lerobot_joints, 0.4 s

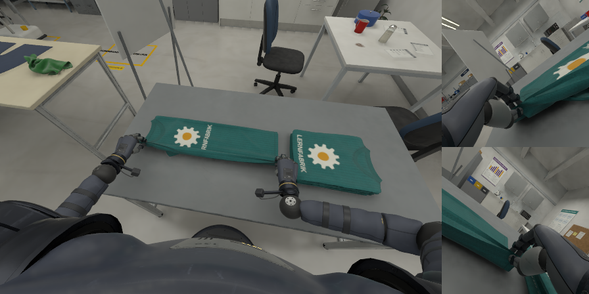R joints 33 49 -93 111 -47 -73 112, 469 -187 852, 61 -2 -79, 79 -2 61, 1, tips 16 43 123, 20 60 126, 4 58 126, -12 51 122, -27 53 109. L joints -23 40 5 95 -22 2 62, 483 438 851, 61 -1 -79, -79 2 -61, 1, tips 18 -43 123, 24 -58 126, 5 -59 127, -13 -51 122, -27 -52 109. Torso joints 783. Base. Head 8 57. Camera 119 10 1481, 53 8 -84, 15 -99 0
{"right_j1.pos": 32.7, "right_j2.pos": 49.1, "right_j3.pos": -93.3, "right_j4.pos": 111.4, "right_j5.pos": -46.7, "right_j6.pos": -73.1, "right_j7.pos": 111.7, "right_grip.pos": 1, "right_thumb_x.pos": 15.7, "right_thumb_y.pos": 43.0, "right_thumb_z.pos": 122.5, "right_index_x.pos": 20.2, "right_index_y.pos": 59.7, "right_index_z.pos": 126.1, "right_middle_x.pos": 3.9, "right_middle_y.pos": 57.6, "right_middle_z.pos": 125.7, "right_ring_x.pos": -12.4, "right_ring_y.pos": 51.4, "right_ring_z.pos": 122.2, "right_little_x.pos": -27.5, "right_little_y.pos": 53.1, "right_little_z.pos": 109.1, "left_j1.pos": -23.2, "left_j2.pos": 40.4, "left_j3.pos": 4.9, "left_j4.pos": 94.6, "left_j5.pos": -21.9, "left_j6.pos": 2.3, "left_j7.pos": 61.7, "left_grip.pos": 1, "left_thumb_x.pos": 17.6, "left_thumb_y.pos": -42.6, "left_thumb_z.pos": 123.1, "left_index_x.pos": 24.0, "left_index_y.pos": -58.2, "left_index_z.pos": 125.6, "left_middle_x.pos": 4.6, "left_middle_y.pos": -58.8, "left_middle_z.pos": 126.7, "left_ring_x.pos": -12.8, "left_ring_y.pos": -51.3, "left_ring_z.pos": 122.1, "left_little_x.pos": -27.2, "left_little_y.pos": -52.4, "left_little_z.pos": 109.4, "t1.pos": 783.1, "forward.pos": 0.0, "left.pos": 0.0, "turn_left.pos": 0.0, "pan.pos": 8.5, "tilt.pos": 57.3}

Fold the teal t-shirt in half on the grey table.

{"right_j1.pos": 38.9, "right_j2.pos": 50.9, "right_j3.pos": -91.5, "right_j4.pos": 115.1, "right_j5.pos": -34.9, "right_j6.pos": -70.2, "right_j7.pos": 105.8, "right_grip.pos": 0, "right_thumb_x.pos": 19.2, "right_thumb_y.pos": 69.2, "right_thumb_z.pos": 108.9, "right_index_x.pos": 19.7, "right_index_y.pos": 39.2, "right_index_z.pos": 117.6, "right_middle_x.pos": 4.1, "right_middle_y.pos": 48.1, "right_middle_z.pos": 121.0, "right_ring_x.pos": -12.4, "right_ring_y.pos": 51.7, "right_ring_z.pos": 122.0, "right_little_x.pos": -27.4, "right_little_y.pos": 53.1, "right_little_z.pos": 109.1, "left_j1.pos": -18.7, "left_j2.pos": 53.2, "left_j3.pos": -4.1, "left_j4.pos": 97.9, "left_j5.pos": -14.8, "left_j6.pos": -8.0, "left_j7.pos": 67.2, "left_grip.pos": 0, "left_thumb_x.pos": 18.8, "left_thumb_y.pos": -69.4, "left_thumb_z.pos": 109.7, "left_index_x.pos": 19.9, "left_index_y.pos": -40.2, "left_index_z.pos": 117.8, "left_middle_x.pos": 4.8, "left_middle_y.pos": -46.7, "left_middle_z.pos": 121.2, "left_ring_x.pos": -12.8, "left_ring_y.pos": -50.5, "left_ring_z.pos": 122.1, "left_little_x.pos": -27.1, "left_little_y.pos": -52.4, "left_little_z.pos": 109.4, "t1.pos": 782.3, "forward.pos": 0.0, "left.pos": 0.0, "turn_left.pos": 0.0, "pan.pos": 8.4, "tilt.pos": 57.3}
